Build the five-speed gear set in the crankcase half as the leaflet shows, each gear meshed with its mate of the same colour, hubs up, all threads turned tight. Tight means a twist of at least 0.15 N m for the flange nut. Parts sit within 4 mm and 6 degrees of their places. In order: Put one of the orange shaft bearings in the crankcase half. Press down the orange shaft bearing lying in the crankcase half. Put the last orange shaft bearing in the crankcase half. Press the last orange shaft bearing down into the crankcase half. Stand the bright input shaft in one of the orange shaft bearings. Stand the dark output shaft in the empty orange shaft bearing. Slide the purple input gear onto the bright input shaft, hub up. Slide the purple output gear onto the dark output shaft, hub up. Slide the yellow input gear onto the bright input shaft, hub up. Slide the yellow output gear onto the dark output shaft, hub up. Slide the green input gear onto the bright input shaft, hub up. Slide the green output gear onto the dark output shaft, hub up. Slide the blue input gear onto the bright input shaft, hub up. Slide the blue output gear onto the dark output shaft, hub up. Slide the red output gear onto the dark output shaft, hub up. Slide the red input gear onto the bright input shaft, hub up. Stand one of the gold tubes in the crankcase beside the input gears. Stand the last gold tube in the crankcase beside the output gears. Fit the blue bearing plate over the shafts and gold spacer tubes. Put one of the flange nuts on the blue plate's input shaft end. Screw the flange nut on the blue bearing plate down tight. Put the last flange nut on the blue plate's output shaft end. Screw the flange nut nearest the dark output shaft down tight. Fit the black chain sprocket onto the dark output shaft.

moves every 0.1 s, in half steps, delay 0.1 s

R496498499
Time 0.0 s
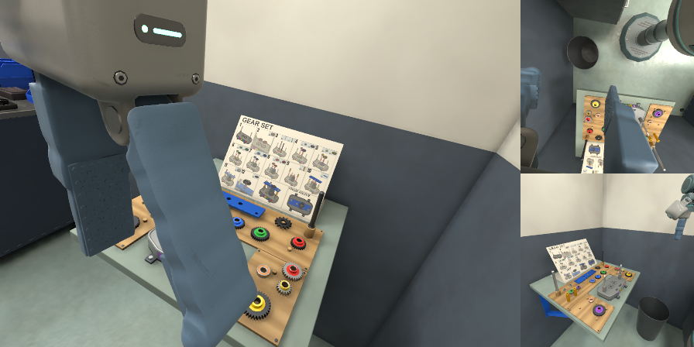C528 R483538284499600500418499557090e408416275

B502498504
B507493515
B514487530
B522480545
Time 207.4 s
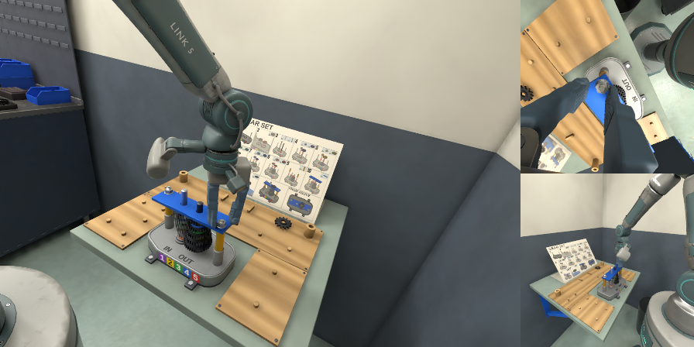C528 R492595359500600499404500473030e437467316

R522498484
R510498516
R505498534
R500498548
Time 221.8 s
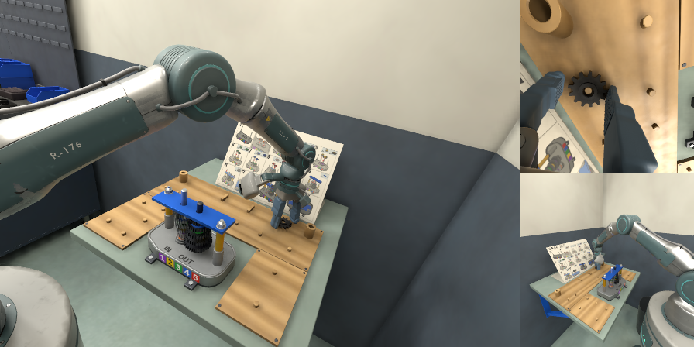C528 R535630409492600495413491451064e478519356

hold
hold
hold
hold
R495470496
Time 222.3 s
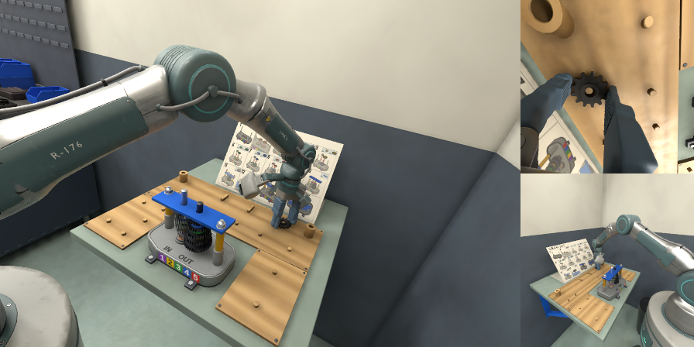C528 R535630409492600495413491451055e478519356

R491440492
R472414481
R454408468
R439412457
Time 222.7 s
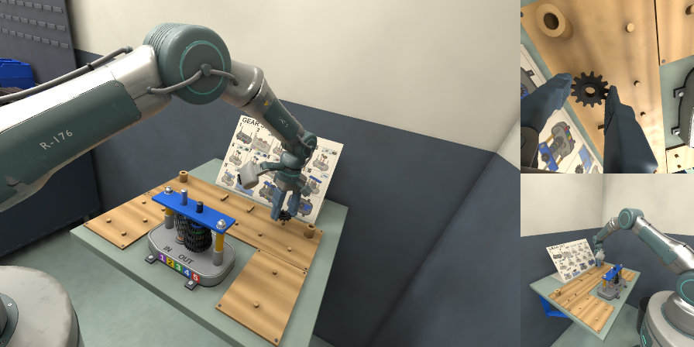C528 R532619407492600495413491451055e475512353

R432418451
R426426448
R424430447
R421436444
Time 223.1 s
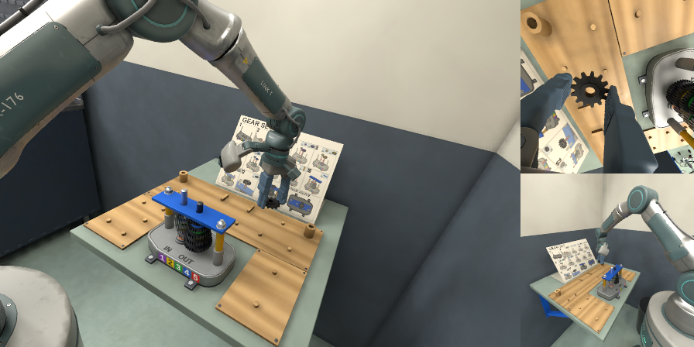C528 R518603397493600496413492451055e464493344

R420440443
R417444440
R415448439
R414454438
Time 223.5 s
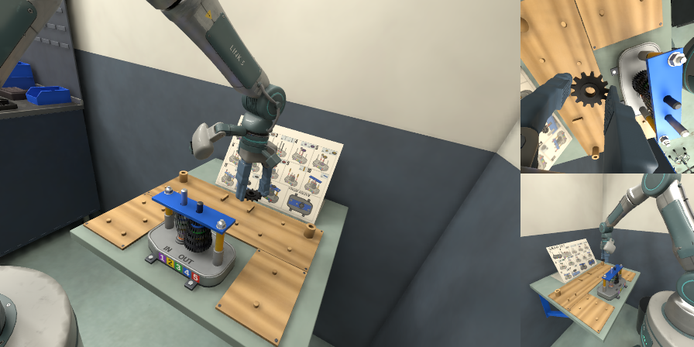C528 R502592386493600496413492451055e451478333

R411460438
R409470436
R411480438
R423492445
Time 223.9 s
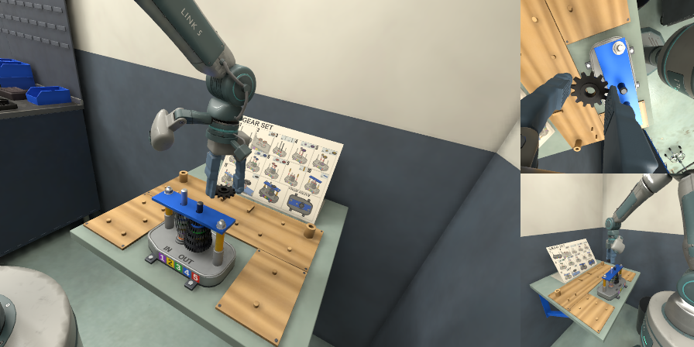C528 R485585373493600495413492451055e436468321

R439500457
R466502475
R487500491
R497498497
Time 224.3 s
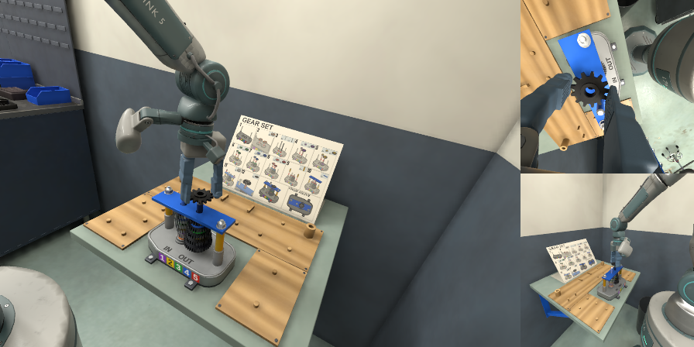C528 R474585366492600495413491451055e428464313

hold
hold
hold
R498508499
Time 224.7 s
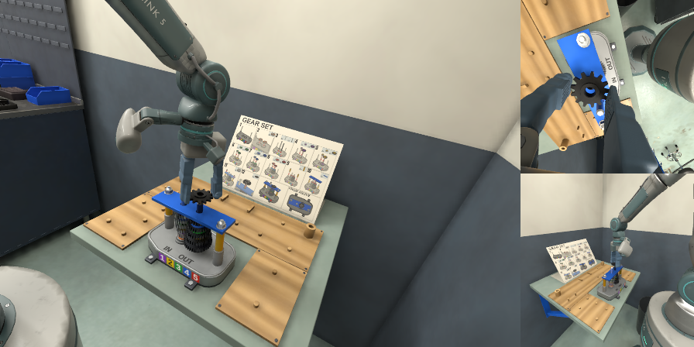C528 R474585366492600495413491451055e428464313

R497520500
R497528500
R497528500
R498528499
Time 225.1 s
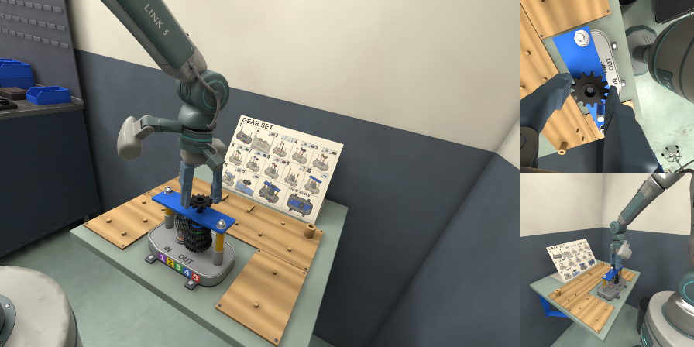C528 R474590366492600495413491451055e430465315

R498528499
R497516497
R497504497
hold
